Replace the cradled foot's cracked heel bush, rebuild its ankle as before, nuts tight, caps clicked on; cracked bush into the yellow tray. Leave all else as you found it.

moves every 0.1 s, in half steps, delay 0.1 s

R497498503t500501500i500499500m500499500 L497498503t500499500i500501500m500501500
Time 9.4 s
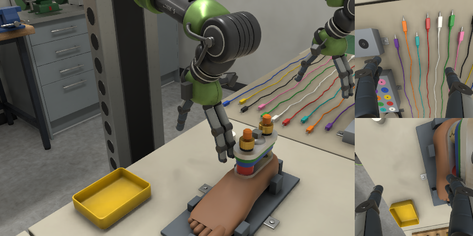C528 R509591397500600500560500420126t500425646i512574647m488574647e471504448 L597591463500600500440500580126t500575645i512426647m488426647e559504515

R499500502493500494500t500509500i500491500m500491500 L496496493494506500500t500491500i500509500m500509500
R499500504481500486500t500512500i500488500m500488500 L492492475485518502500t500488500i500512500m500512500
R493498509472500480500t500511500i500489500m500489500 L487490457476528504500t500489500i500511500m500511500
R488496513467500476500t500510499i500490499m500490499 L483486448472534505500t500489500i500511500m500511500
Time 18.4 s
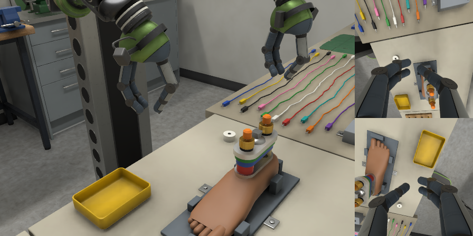C528 R483567385500600500405500531016t500483645i512516647m488516647e424524464 L554565420498600504555504417012t500515645i512486647m488486647e514516511

B516438524
B516439524
B515441523
B514445521
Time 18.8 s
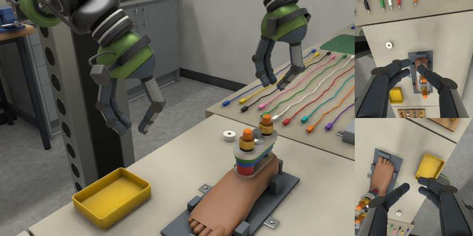C528 R478567366500600500403500524016t500483645i512516647m488516647e414524440 L546565405497600504561504421012t500515645i512486647m488486647e500516494

B512451519
B510458516
B508467513
B506477509
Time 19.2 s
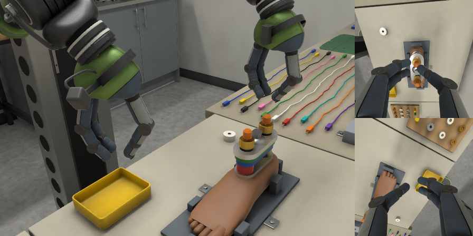C528 R474568351500600500402500519016t500483645i512516647m488516647e407524424 L541565393497600504565505424012t500515645i512486647m488486647e491516482

B503488505
hold
hold
hold
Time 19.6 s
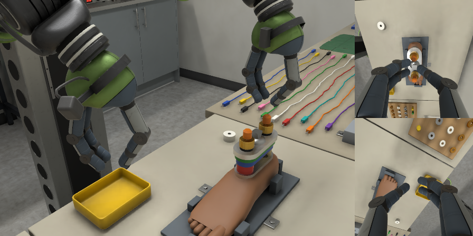C528 R474567348500600500402500517016t500483645i512516647m488516647e406524421 L540565391497600504566505425012t500515645i512486647m488486647e490516480

hold
hold
hold
hold
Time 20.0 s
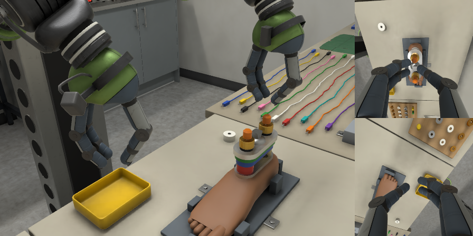C528 R474567348500600500402500518016t500483645i512516647m488516647e406524421 L541565392497600503566504425012t500515645i512486647m488486647e490516479

hold
hold
hold
hold
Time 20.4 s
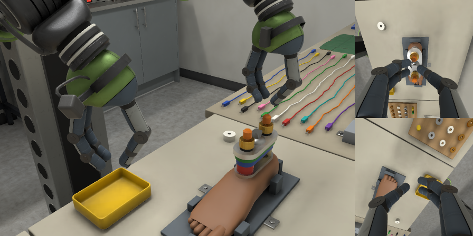C528 R474567348500600500402500518016t500483645i512516647m488516647e406524421 L540565391497600503566504425012t500515645i512486647m488486647e490516479

hold
hold
hold
hold
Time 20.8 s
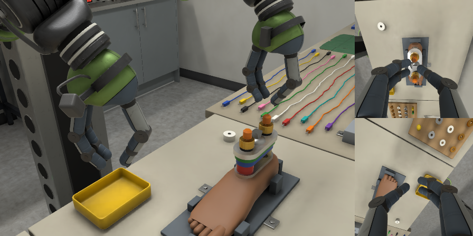C528 R474567348500600500402500518016t500483645i512516647m488516647e406524421 L540565391497600503566504425012t500515645i512486647m488486647e490516479

L501518503
L503538504
L503552504
L503554504
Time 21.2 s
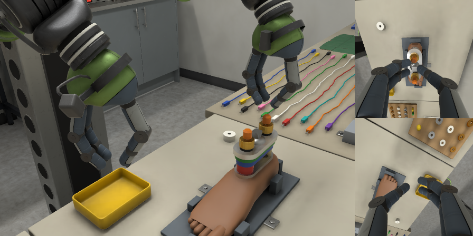C528 R474567348500600500402500518016t500483645i512516647m488516647e406524421 L541569391497600504566505425012t500515645i512486647m488486647e490516479

L501546503501500503500
L501538503
L499526502
L499518502
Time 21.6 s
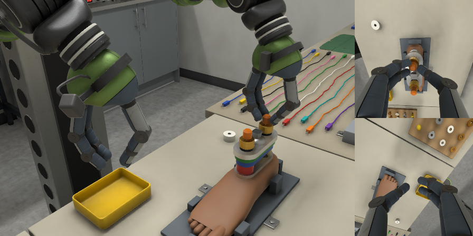C528 R474567348500600500402500518016t500483645i512516647m488516647e406524421 L541577391496600504566506425012t500515645i512486647m488486647e491516479

L499514502
L498516504500492500500
L498516504502456501500
L500514504502412501500
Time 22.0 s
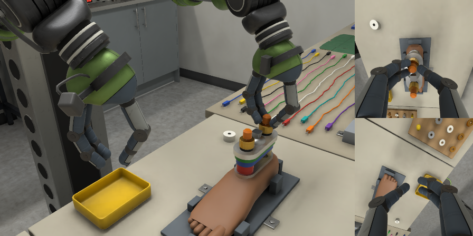C528 R474567348500600500402500518016t500483645i512516647m488516647e406524420 L541578392496600504568506427013t500515646i512486646m488485646e491515478

L500514504500378500500m500500501
L500514504501362498500
L499514506499356497500i500499502
L497514505501354498500m500499502
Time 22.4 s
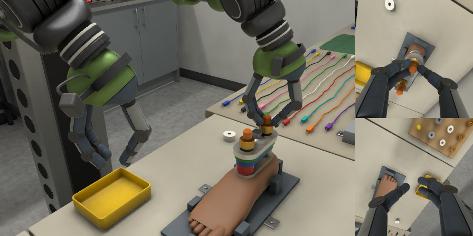C528 R474567348500600500402500518016t500483645i512516647m488516647e407524420 L541578392492600501598508484012t500515646i512486646m488486646e492512471

L497514505501354498500
L498514504501354498500i500497502
L497514505504354497500m500497502
L497514505503356499500i500496503
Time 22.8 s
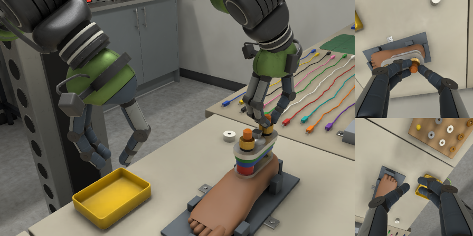C528 R474567348500600500402500518016t500483645i512516647m488516647e407524420 L541578392494600494578508563011t500517646i512488645m488488646e496503460

L497514505504356500500i500495503m500495503
L495514504502356501500i500494503
L495514506502354501500m500494503
L493514505502354501500t500497499i500492503m500493503
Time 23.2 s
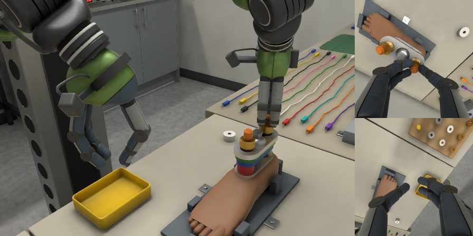C528 R474567348500600500402500518016t500483645i512516647m488516647e407524420 L541578392500600493506507600011t500517646i512489645m488489646e504492451

L493514505501354503500i500491504m500492503
L491514504501356503500
L492514503500356504500i500490504m500491503
L492514503500356504500t500497500i500490504
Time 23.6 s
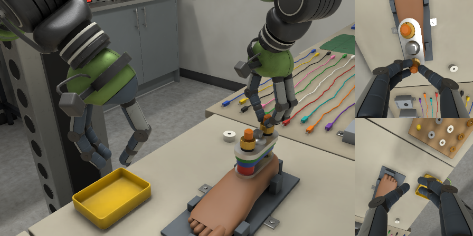C528 R474567348500600500402500517016t500483645i512516647m488516647e406524420 L541577392506600495430508571011t500516645i512488646m488487646e509491452

L492514503500354504500i500490504m500492503
L494514504501354503500i500489504m500498501
L495514504501354503500i500489504m500504499
L497514505499354502500t500501501i500489504m500505498
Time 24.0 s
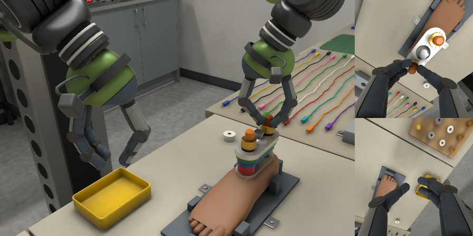C528 R474567348500600500402500518016t500483645i512516647m488516647e406524420 L540577391508600500400508496013t500514645i512487646m488480649e506502463

L497514505498356504500i500489504m500505498
L500510504499356502500i500501500
L500510504499356502500t500502501i500507498
L500508504497354501500i500508497m500505498
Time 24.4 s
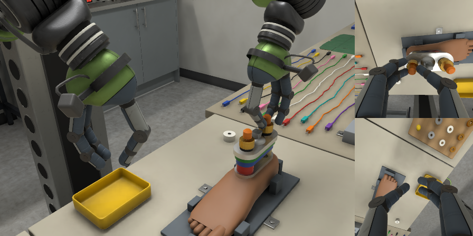C528 R474567348500600500402500518016t500483645i512516647m488516647e406524420 L541578391504600505436507423016t500514645i512479649m488483647e500511473

L498508504498356499500
L498508504498362499500t500505501i500500498m500503498
L499500502496398498500t500506501i500498499m500501499
L498490504494442499500t500507501
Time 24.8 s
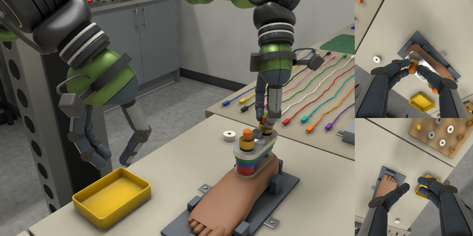C528 R474567348500600500402500518016t500483645i512516647m488516647e406524420 L541578391499600507512507401014t500515645i512484646m488484646e493515479

L499486502i500498500
Lt500502500m500499500
Lt500499500m500498501
Lt500498500
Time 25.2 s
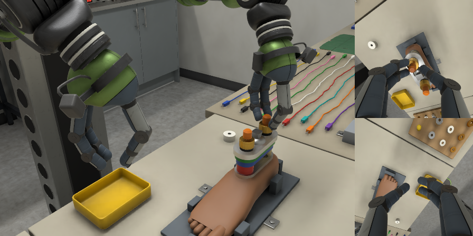C528 R474567348500600500402500518016t500483645i512516647m488516647e406524421 L541577391498600504528504404021t500521646i512482646m488484646e492516480

L498498504
hold
L499500502500516500500
L499500502500556500500
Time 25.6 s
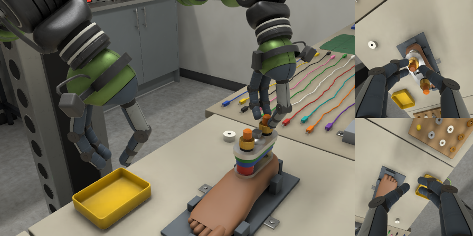C528 R474567348500600500402500518016t500483645i512516647m488516647e406524421 L541576391499600504527504404020t500519646i512482646m488483647e492516480

L496500503500598500500
L498498504500626500500
L496498503498638499500
L497496501497642501500
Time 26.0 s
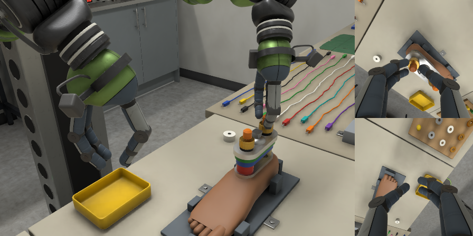C528 R474567348500600500402500518016t500483645i512516647m488516647e406524421 L540577392501600505474505404020t500519646i512482646m488483647e497513477

L497498501499644502500
L497496501499644502500
L498496504499644502500
L497496505499644502500
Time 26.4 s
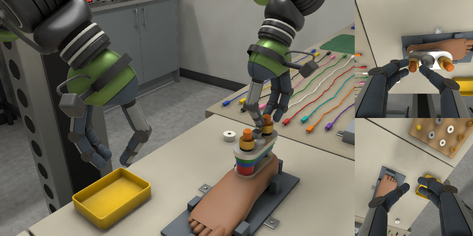C528 R474567348500600500402500518016t500483645i512516647m488516647e406524421 L540577392505600502411505455020t500519646i512482646m488483647e505505467

L497498505501644503500
L497498505502644501500
L498496504502642501500
L497496505500642500500
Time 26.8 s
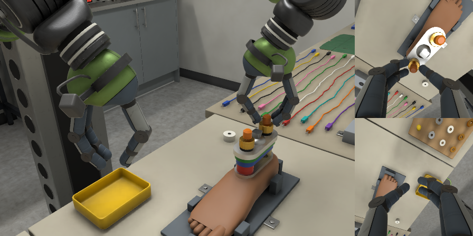C528 R474567348500600500402500518016t500483645i512516647m488516647e406524421 L541577392505600498407505536020t500519646i512482646m488483647e509494455

L497496505502644501500
L499496506502644501500
L500496504502644501500
L500496504500642500500
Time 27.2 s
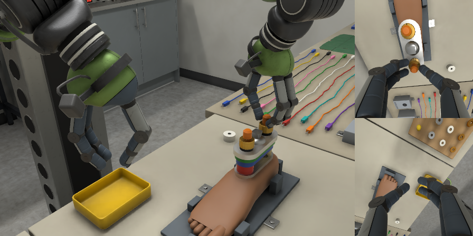C528 R474567348500600500402500518016t500483645i512516647m488516647e406524421 L541577392502600495464505593020t500519646i512482646m488483647e506490450

L500498504501642498500
L500498504501644498500
L502498505501644498500
L502498505501644498500
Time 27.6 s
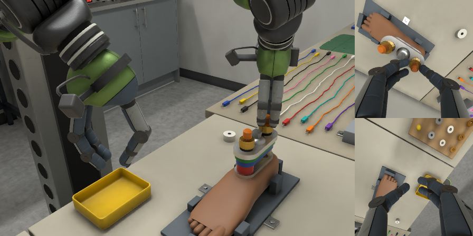C528 R474567348500600500402500518016t500483645i512516647m488516647e406524421 L541577392497600495545505589020t500519646i512482646m488483647e498500457

L502498505501644498500t500498499i500501500m500501499
L501498503501644498500t500491497i500505499m500507498
L499498502501644498500t500497500i500504500m500503500
L499498502499642497500t500491497i500506498m500507498
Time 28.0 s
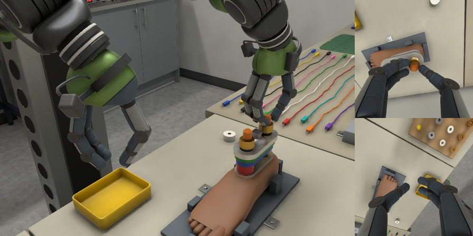C528 R474567348500600500402500518016t500483645i512516647m488516647e406524421 L541576392495600499596505526013t500515645i512484646m488486646e492510468

L499498502498642499500t500484492i500512495m500512495
L499498502498640499500t500501501i500499501m500498501
L498500499498628499500
L498506499498588499500t500505503m500494503
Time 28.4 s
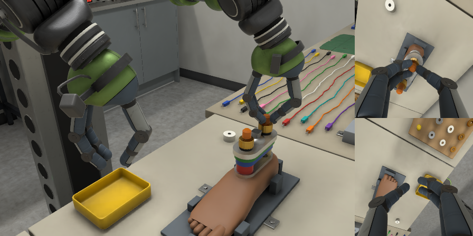C528 R474567348500600500402500518016t500483645i512516647m488516647e406524421 L541576392496600503585505447008t500513644i512487646m488490645e490516478

L500514500499546502500
L500514500501516503500t500501500m500499500
L501514503501494503500t500499499
L500514504501452503500
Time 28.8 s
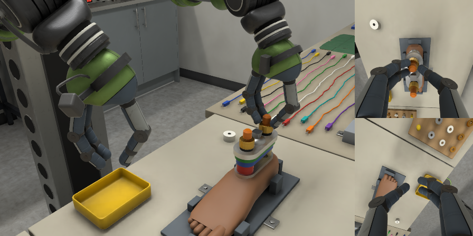C528 R474567348500600500402500518016t500483645i512516647m488516647e406524421 L541577391496600504566505425015t500517646i512484646m488485647e491516478

L499514506501408503500i500501501
L500512504500374500500
L500512504500360500500i500500502
L500510504501354498500
